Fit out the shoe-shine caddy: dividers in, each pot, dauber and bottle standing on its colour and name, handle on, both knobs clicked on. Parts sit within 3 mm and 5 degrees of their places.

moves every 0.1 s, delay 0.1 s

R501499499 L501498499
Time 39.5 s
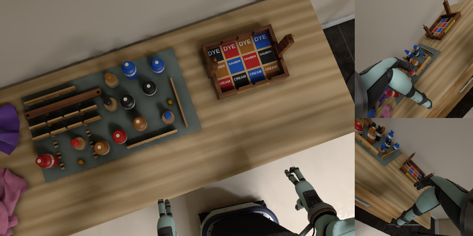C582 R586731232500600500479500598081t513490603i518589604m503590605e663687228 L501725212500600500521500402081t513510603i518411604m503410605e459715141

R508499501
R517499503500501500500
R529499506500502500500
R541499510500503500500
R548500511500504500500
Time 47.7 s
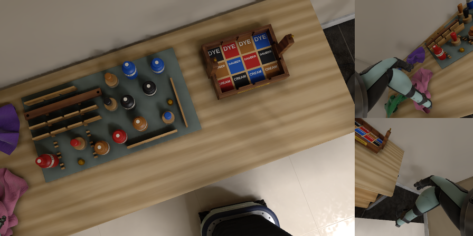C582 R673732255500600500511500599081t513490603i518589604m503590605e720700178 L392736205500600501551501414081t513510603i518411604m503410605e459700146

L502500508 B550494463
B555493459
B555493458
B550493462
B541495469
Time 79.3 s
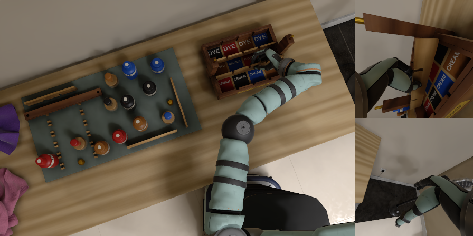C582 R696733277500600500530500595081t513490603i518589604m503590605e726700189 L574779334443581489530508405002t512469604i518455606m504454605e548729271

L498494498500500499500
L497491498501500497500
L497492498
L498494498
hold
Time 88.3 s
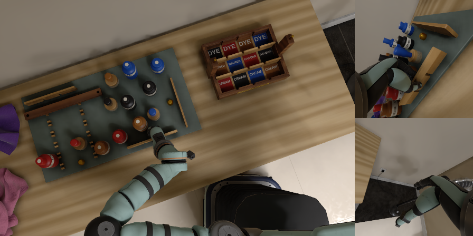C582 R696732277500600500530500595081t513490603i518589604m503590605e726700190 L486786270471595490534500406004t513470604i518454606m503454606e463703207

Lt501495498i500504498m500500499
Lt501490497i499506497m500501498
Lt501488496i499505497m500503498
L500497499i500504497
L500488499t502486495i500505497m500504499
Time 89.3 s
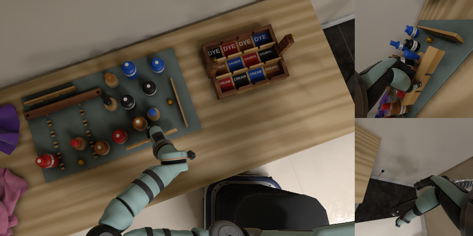C582 R696732277500600500531500595081t513490603i518589604m503590605e726700190 L486776270471595490534500406002t513469604i518455606m503455605e464698202

hold
hold
L500498499
hold
L500493499
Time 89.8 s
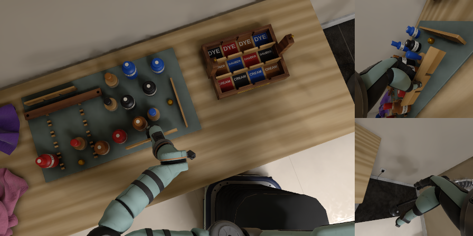C582 R696732277500600500530500595081t513490603i518589604m503590605e726700190 L485776270471595490534500406002t513469605i518455606m503455605e464698201

L500485499
L500480499
L500480499
L501478500500502500500
L504471502500505500500
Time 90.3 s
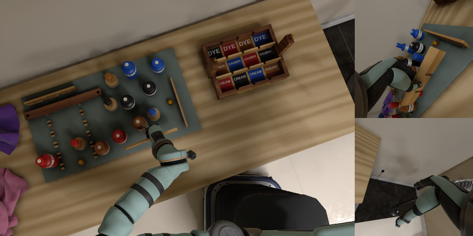C582 R696732277500600500531500595081t513490603i518589604m503590605e726700190 L486766270471595490532500405002t513469605i518455606m503455605e465694197

L511465507500508500500
L520462515501511499500
L529467522501513499500
L536476526500515500500
L539482529501516500500
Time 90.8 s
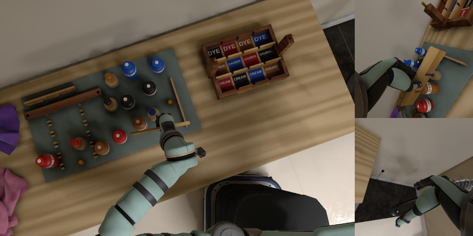C582 R696732277500600500531500595081t513490603i518589604m503590605e726700190 L498749280470595497511500401002t513469605i518455606m503455605e464696203

L540485529501516499500e503511543
L540486527501517499500e506509541
L538486526501518500500e509506538
L536487526501518500500e511506536
L535487526501518499500e512508534
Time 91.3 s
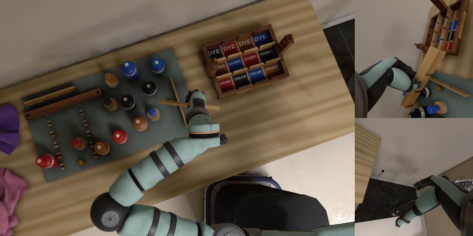C582 R696733277500600500530500595081t513490603i518589604m503590605e726700190 L520742296471595507478501402002t513469605i518455606m503455605e468700225

L535488525501517499500
L534489524501517499500
L534489524501518499500
L534490525502518499500
L535491525502517499500
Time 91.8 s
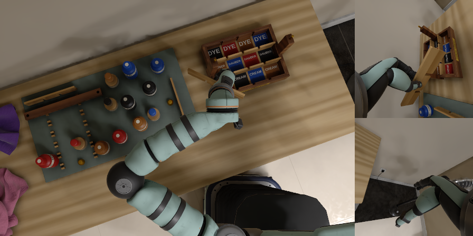C582 R696733277500600500531500595081t513490603i518589604m503590605e726700189 L540736311476596517447502415002t513469605i518455606m503455605e477705242

L535493526501517499500
L535494527501517499500
L535496527501517500500
L532497524501516500500t500489496i499508497m501505498
L526499520502513499500
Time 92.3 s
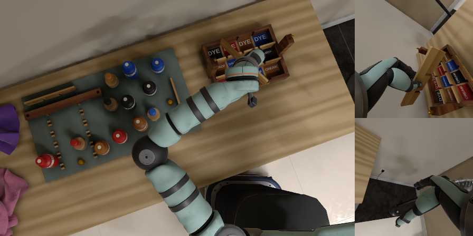C582 R696733277500600500531500595081t513490603i518589604m503590605e726700189 L559734326483596524423502436002t513469605i518455606m503455605e492709258

L520501515502509499500
L516501512501507499500
L518504514501508499500
L524511519501510500500
L527521521501512500500
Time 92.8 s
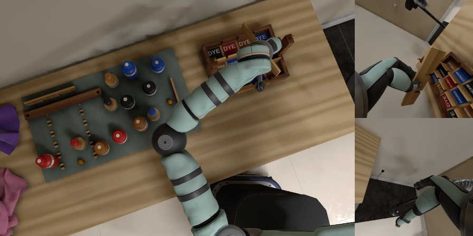C582 R696732276500600500531500595081t513490603i518589604m503590605e726700189 L572737336488595527413504451002t513469604i518456606m504455605e504714266

L526532520501513499500
L519538514501512499500
L510538507501510500500
L504532503501507500500
L501522500
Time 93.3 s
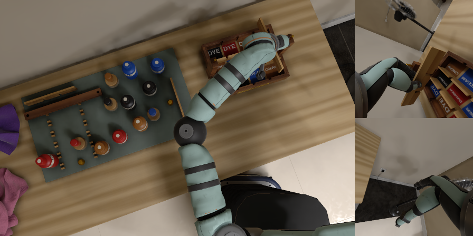C582 R696733277500600500530500595081t513490603i518589604m503590605e726700189 L581757343495595530405504470002t513469604i518456606m504455605e515727270

L499519499500501500500
L499524499
L499526499
L499523499
L499514498
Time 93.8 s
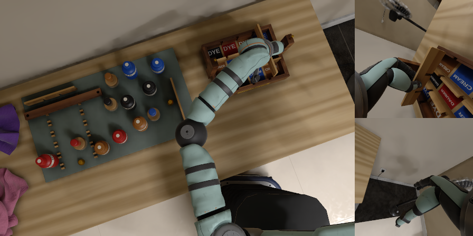C582 R696733277500600500531500595081t513490603i518589604m503590605e726700189 L582770343495595529404504471002t513469604i518456606m504455605e516734269

L499505498
Lt502489496m500505497
hold
hold
hold
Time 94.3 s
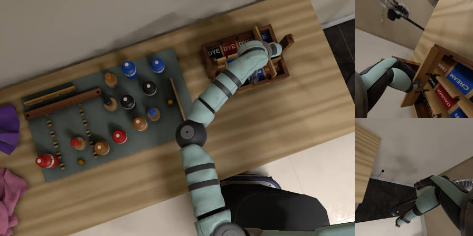C582 R696733277500600500530500595081t513490603i518589604m503590605e726700189 L582772343495595530405504471002t513470604i518456606m504456605e516735268

hold
L498498498
hold
hold
hold
L499502500499503500500
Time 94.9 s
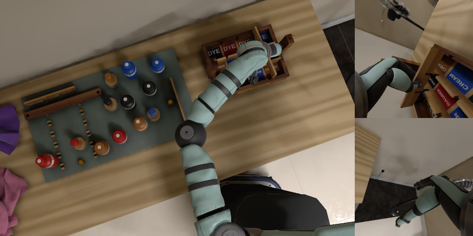C582 R696733277500600500530500595081t513490603i518589604m503590605e726700189 L581772343495595530405504471002t513470604i518456606m504456605e515735268

L499505500498506500500
L500504499498504500500
L500503498
L499503498
L498503499
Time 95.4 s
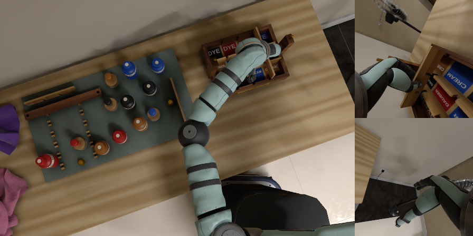C582 R696733277500600500530500595081t513490603i518589604m503590605e726700189 L582774343496596527403503476002t513470604i518456606m504456605e517736269

L498503499
L499502499e502499501
L500501499501500500500e501499501
L499500500502500501500
L498501499502500501500
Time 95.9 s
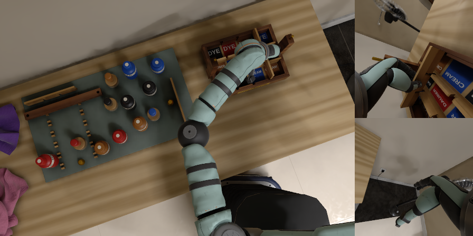C582 R696733277500600500530500595081t513490603i518589604m503590605e726700189 L581777343496596528403503476002t513470604i518456606m504456605e517737269

L498500498503500501500
L499501498503500501500t500488496
L501501499503500500500
L501501498502500500500
L499501497
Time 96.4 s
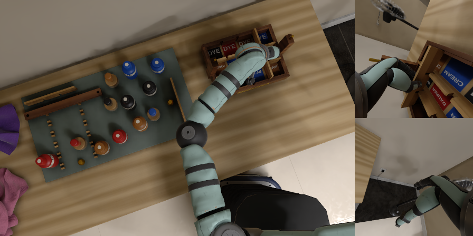C582 R696733277500600500531500595081t513490603i518589604m503590605e726700189 L582778343495594533403503476001t513469604i518456606m504456605e516738268

hold
hold
hold
L499500498501500500500
L499502498
L499504499
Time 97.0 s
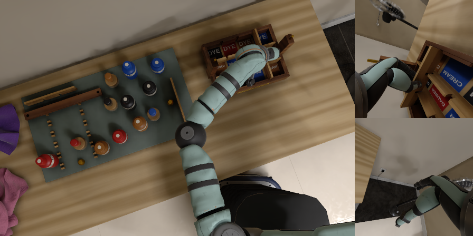C582 R696733277500600500530500595081t513490603i518589604m503590605e726700189 L581779343494594534403503476001t513469604i518455606m504456605e515738268

L500506499
L500507499
L499508499
L499508498
L499507498t500491498i499506498m500503499
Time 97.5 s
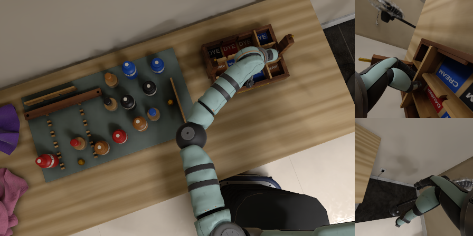C582 R696733277500600500530500595081t513490603i518589604m503590605e726700189 L582784343494594534403503476001t513469604i518455606m504456605e516741267

L499503499t500497499i500502499m500501499
Lt500501500i500499500m500499500
Lt500501500i500499500m500499500
Lt500502500i500498500m500498500
L499499499t500502500i500498500m500497500
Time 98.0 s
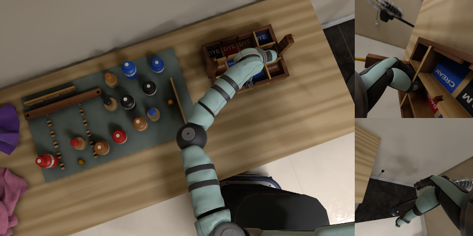C582 R696733277500600500531500595081t513490603i518589604m503590605e726700189 L582785343494594534403503476005t513471605i518454606m503454605e516742267

Lt500504500i500494500m500494500
hold
Lt500501499i500496499
hold
Lt500499500
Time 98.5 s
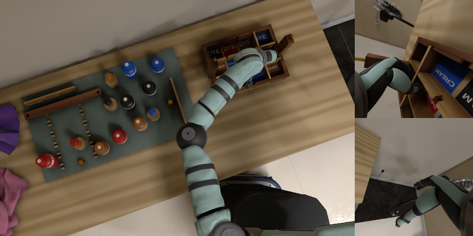C582 R696733277500600500530500595081t513490603i518589604m503590605e726700189 L582785343494594534403503476014t513474604i518448605m503448605e516742267

hold
hold
L499488498
L499477498
L499474499
L499476499500499500500
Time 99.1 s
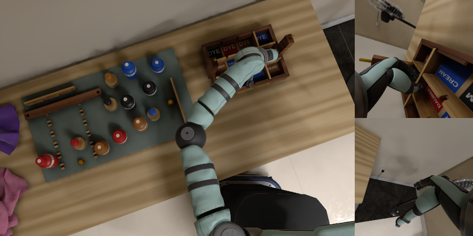C582 R696733277500600500530500595081t513490603i518589604m503590605e726700189 L581779343494594534403503476013t513474605i518448605m503448605e515738268

L498476499500498500500
L494474500500497500500t500501500i500499500m500499500
L484470502500495500500
L474469503500494501500
L461477505500492501500
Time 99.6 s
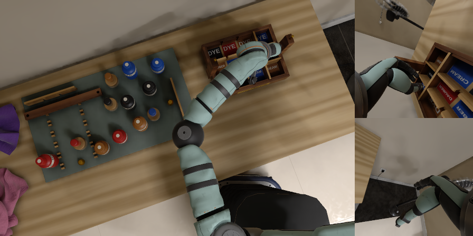C582 R696733277500600500530500595081t513490603i518589604m503590605e726700189 L577765344491594534405502470015t513475605i518447605m503447605e511730268

L451487507500490500500
L447493508500489500500e476493490
L446495508500489501500
L446495507501488501500
L446496506501487501500
